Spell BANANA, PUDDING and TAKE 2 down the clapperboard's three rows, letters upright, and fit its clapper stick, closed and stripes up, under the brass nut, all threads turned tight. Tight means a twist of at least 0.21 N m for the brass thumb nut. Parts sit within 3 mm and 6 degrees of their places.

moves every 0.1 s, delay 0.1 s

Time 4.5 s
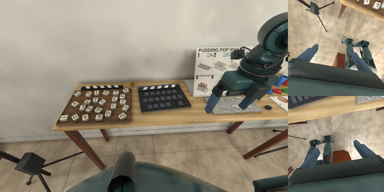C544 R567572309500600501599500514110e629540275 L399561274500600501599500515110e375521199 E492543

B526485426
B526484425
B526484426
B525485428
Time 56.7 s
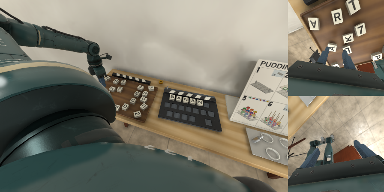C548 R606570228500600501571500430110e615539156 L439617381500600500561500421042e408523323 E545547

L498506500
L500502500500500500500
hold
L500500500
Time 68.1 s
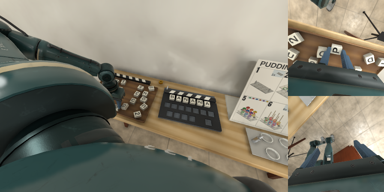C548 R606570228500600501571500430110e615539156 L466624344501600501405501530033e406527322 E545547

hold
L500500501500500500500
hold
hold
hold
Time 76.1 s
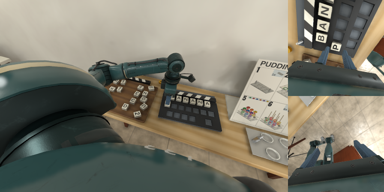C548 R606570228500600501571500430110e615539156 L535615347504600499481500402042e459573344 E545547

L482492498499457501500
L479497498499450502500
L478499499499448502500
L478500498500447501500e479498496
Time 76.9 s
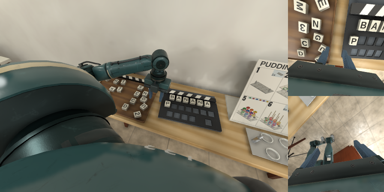C548 R606570228500600501571500430110e615539156 L517612346502600499595498470042e444573341 E545547

L478501498500448501500
L479504499500449501500
L482508499501456501500
L486512499501464501500
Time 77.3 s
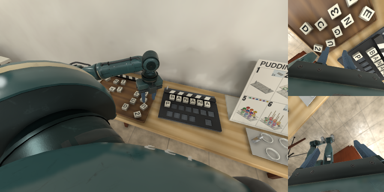C548 R606570227500600501571500430110e615539156 L508613345501600499590500544042e435571338 E545547

L490514499500476500500
L495513499500487500500
L498509500500495500500
L500505500500498500500
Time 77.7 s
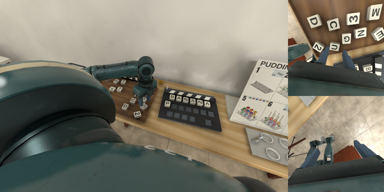C548 R606570227500600501571500430110e615539156 L505618345500600500572500569042e430571336 E545547

hold
hold
hold
L498505498500499500500
L496510497500497500500
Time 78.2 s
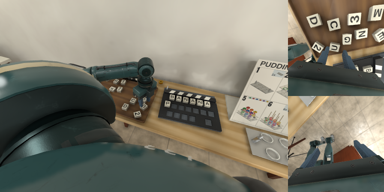C548 R606570227500600501571500430110e615539156 L504619345500600500572500570042e430571335 E545547

L496514498
L499516500
L500512500
L500506500
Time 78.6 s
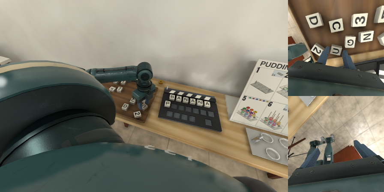C548 R606570228500600501571500430110e615539156 L503625344500600500570500572042e429572334 E545547

L500502500
L500501500
hold
L500500500500500500486
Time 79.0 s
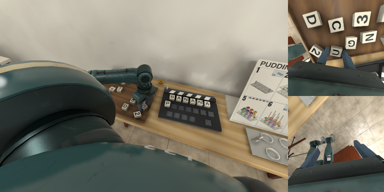C548 R606570228500600501571500430110e615539156 L503626344500600500570500572042e429573334 E545547

hold
hold
hold
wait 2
L500490500
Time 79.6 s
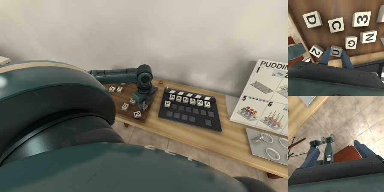C548 R606570227500600501571500430110e615539156 L503626344500600500570500572033e429573334 E545547

L500478500
L502471501500504500500
L506471500500510500500
L514477500500524500500
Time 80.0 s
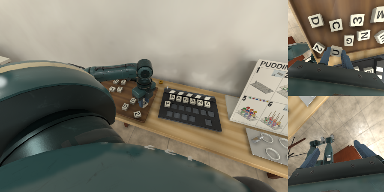C548 R606570228500600501571500430110e615539156 L504619344500600500571500570033e429571335 E545547

L521486500499538501500
L526494501499547501500e528500513
L529498501499551500500e528497513
L530500501499554500500e529501510
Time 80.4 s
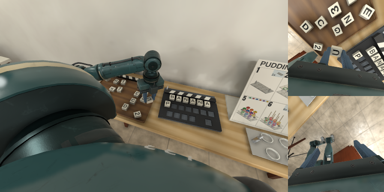C548 R606570227500600501571500430110e615539156 L512612344499600499596501527033e438572339 E545547

L529501501499554500500
L530500501499555500500
L530500501499555500500
L530500501500554500500
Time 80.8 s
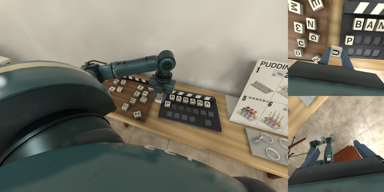C548 R606570228500600501571500430110e615539156 L525612344499600499586500449033e451572343 E545547

L530500501500555500500
L529502500499552500500
L527506500499549500500
L522511500499541500500
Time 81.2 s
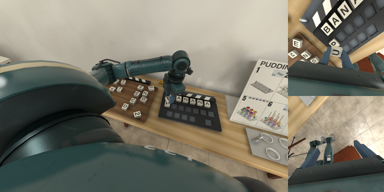C548 R606570228500600501571500430110e615539156 L537612345499600500525500403033e464572345 E545547

L516514501499531500500
L510513500500519499500
L505510500500509499500
L502506500500503500500
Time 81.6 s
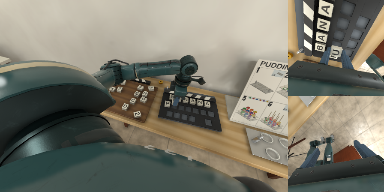C548 R606570227500600501571500430110e615539156 L545617345499600500477500403033e470572345 E545547

L500504500
hold
hold
hold
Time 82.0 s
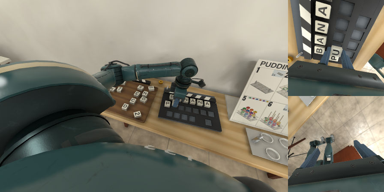C548 R606570228500600501571500430110e615539156 L545619345499600500475500403033e471573344 E545547

L500503500
L500506499
L500509499
L500510500
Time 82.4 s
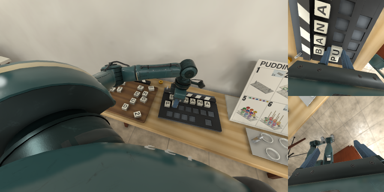C548 R606570227500600501571500430110e615539156 L545621344499600500475500403033e470574344 E545547

L500510500
L501507500
L500505500
hold
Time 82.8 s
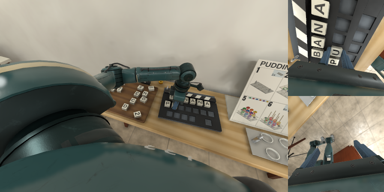C548 R606570228500600501571500430110e615539156 L546624345500600500475500403033e470575343 E545547

hold
L500500500500500500500
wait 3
L500500500500500500510
L500500500500500500509
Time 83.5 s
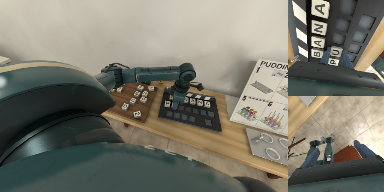C548 R606570227500600501571500430110e615539156 L546624345500600501475501403033e470575343 E545547

hold
hold
hold
L500494500
L499485500
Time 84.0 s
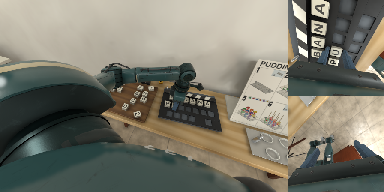C548 R606570227500600501571500430110e615539156 L546624345500600501475501403042e470575343 E545547

L496477500
L491474500
L478479499499501500500
L463487499
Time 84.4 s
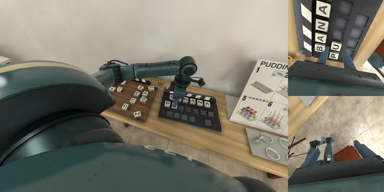C548 R606570228500600501571500430110e615539156 L544616344500600501475501403042e469572345 E545547

L451494499500502501500
L445498499500502501500
L444500498
L443501498499501500500
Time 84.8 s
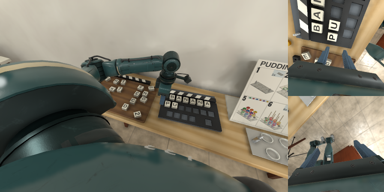C548 R606570227500600501571500430110e615539156 L525612344500600501472501404042e450568345 E545547

L443500499499502500500
L443500499
L446502498499501501500
L448505498499502501500
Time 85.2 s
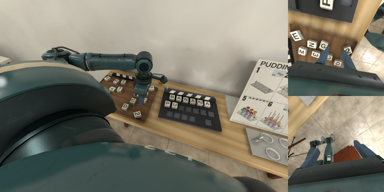C548 R606570227500600501571500430110e615539156 L500612344500600501470501405042e425554338 E545547

L456510499
L466514499
L478515500499500500500
L489512500
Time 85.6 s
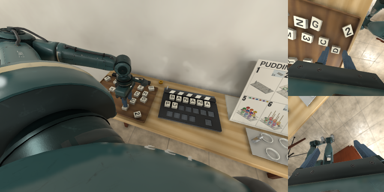C548 R606570227500600501571500430110e615539156 L481616343499600501468500405042e411537329 E545547

L496508500
hold
L500502500
hold
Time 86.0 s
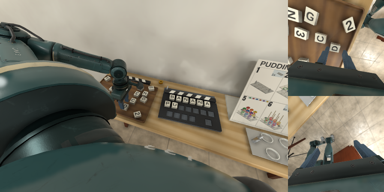C548 R606570227500600501571500430110e615539156 L478620343500600500468500405042e410535328 E545547

hold
hold
L501503503500501500500
L501508504500502500500
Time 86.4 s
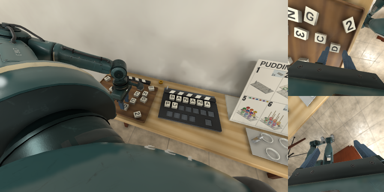C548 R606570228500600501571500430110e615539156 L478620343499600500468500405042e411536328 E545547

L500512503
L500513501
L500509500
L500505500
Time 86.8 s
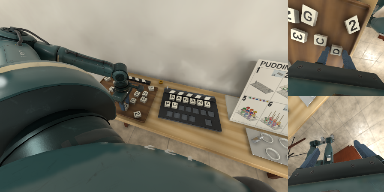C548 R606570228500600501571500430110e615539156 L478625345499600500467500406042e412538329 E545547

hold
hold
L500500500500500500486
hold
hold
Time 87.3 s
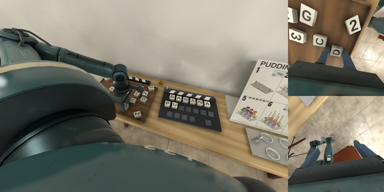C548 R606570228500600501571500430110e615539156 L478626345499600500467500406042e412539330 E545547

hold
hold
hold
L500490500
L501480500
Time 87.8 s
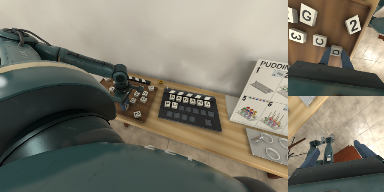C548 R606570227500600501571500430110e615539156 L478626345499600500467500406033e412539330 E545547

L505473500
L512472500
L529478499500499500500
L546487499
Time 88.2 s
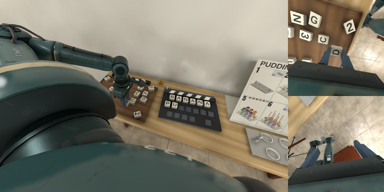C548 R606570228500600501571500430110e615539156 L481616345500600500467500406033e411537329 E545547

L557495500501498500500e543555528
L563499499e555554527
L564500499501498500500e562546522
L565500498501498500500e567537517
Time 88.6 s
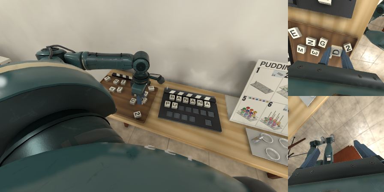C548 R606571228500600501571500430110e615539156 L503612344500600500469500405033e428558340 E545547

L565500498501498500500
L564501499
L562503498501498499500
L559505498
